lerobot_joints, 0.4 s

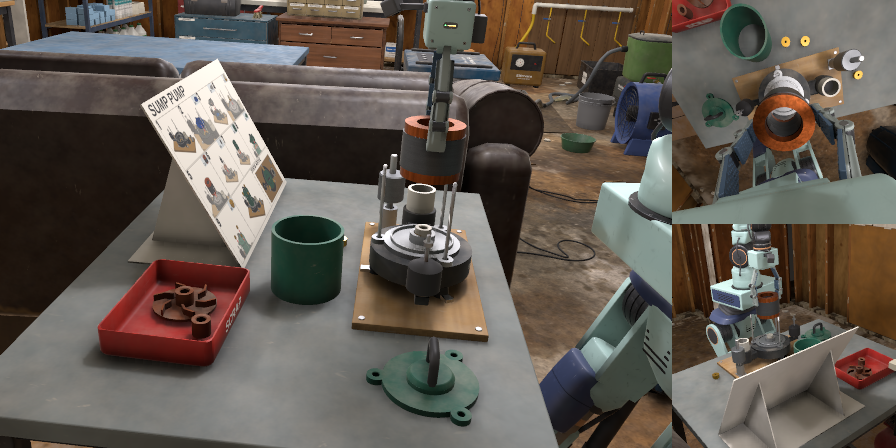R joints -24 2 -56 124 3 55 -22, 333 -175 241, 1 0 -100, -18 -98 0, 91. Torso joints 373. Base. Camera 572 711 481, -10 -91 -40, -99 9 5
{"j1.pos": -24.4, "j2.pos": 2.3, "j3.pos": -55.7, "j4.pos": 123.8, "j5.pos": 2.7, "j6.pos": 54.6, "j7.pos": -22.2, "grip.pos": 66, "t1.pos": 372.7, "forward.pos": 0.0, "left.pos": 0.0, "turn_left.pos": 0.0}

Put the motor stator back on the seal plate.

{"j1.pos": -20.7, "j2.pos": 14.8, "j3.pos": -55.6, "j4.pos": 129.4, "j5.pos": 18.1, "j6.pos": 43.1, "j7.pos": -36.7, "grip.pos": 58, "t1.pos": 374.4, "forward.pos": -0.1, "left.pos": 0.0, "turn_left.pos": 0.0}
